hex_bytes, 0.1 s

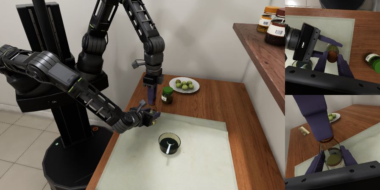R 54 607 705, 51 44 74, 82 1 -57, 47. L 44 514 693, 0 100 0, 41 0 91, 29. Camera 1427, 0 58 82, 100 0 0

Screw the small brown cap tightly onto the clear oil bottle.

800800800800800800A957FF80080080D815A92FF3
